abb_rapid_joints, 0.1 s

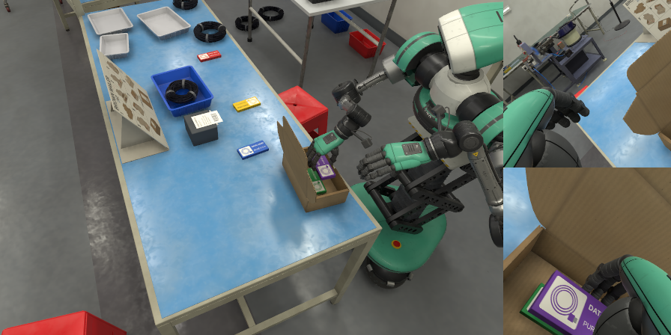R joints 61 16 -53 108 20 -101 56, 529 5 855, -1 0 -100, 100 2 -1, 49, tips 15 12 124, 21 77 125, 5 77 125, -12 77 122, -27 73 109. L joints 65 58 -12 120 71 -89 27, 516 240 1089, 22 -16 -96, -93 25 -26, 83, tips 15 3 124, 21 -96 126, 4 -96 125, -13 -96 122, -28 -97 106. Torso joints 172. Base. Camera 1021 710 1794, -20 -62 -76, -96 29 1
T_ROB_R: MoveAbsJ [61.2,16.1,-53.2,108.2,20.2,-101.3,56.2], vmax, fine, tool0;
T_ROB_R: g_MoveTo 49.3;
T_ROB_R: Set_thumb [15.4,12.5,124.4];
T_ROB_R: Set_index [21.0,76.9,125.4];
T_ROB_R: Set_middle [4.6,76.7,125.1];
T_ROB_R: Set_ring [-12.5,76.9,121.6];
T_ROB_R: Set_little [-27.5,72.8,109.3];
T_ROB_L: MoveAbsJ [64.6,58.1,-12.5,120.5,71.0,-88.9,26.8], vmax, fine, tool0;
T_ROB_L: g_MoveTo 83.4;
T_ROB_L: Set_thumb [14.8,2.5,124.2];
T_ROB_L: Set_index [21.2,-95.8,125.7];
T_ROB_L: Set_middle [3.9,-96.0,125.4];
T_ROB_L: Set_ring [-12.6,-96.4,121.8];
T_ROB_L: Set_little [-27.8,-96.9,106.2];
Set_torso [172.3];
Set_base [0.0,0.0,0.0];

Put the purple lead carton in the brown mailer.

T_ROB_R: MoveAbsJ [59.8,16.2,-54.3,104.7,18.7,-96.8,55.8], vmax, fine, tool0;
T_ROB_R: g_MoveTo 34.8;
T_ROB_R: Set_thumb [16.2,31.6,122.1];
T_ROB_R: Set_index [20.6,67.0,124.5];
T_ROB_R: Set_middle [3.9,70.9,124.3];
T_ROB_R: Set_ring [-12.0,75.6,120.8];
T_ROB_R: Set_little [-27.6,73.5,109.3];
T_ROB_L: MoveAbsJ [64.6,58.1,-12.5,120.5,71.0,-89.0,26.8], vmax, fine, tool0;
T_ROB_L: g_MoveTo 83.6;
T_ROB_L: Set_thumb [14.9,1.9,124.3];
T_ROB_L: Set_index [21.2,-96.0,125.6];
T_ROB_L: Set_middle [4.0,-96.5,125.1];
T_ROB_L: Set_ring [-12.7,-96.6,121.8];
T_ROB_L: Set_little [-27.8,-97.1,106.4];
Set_base [-0.2,0.2,0.0];
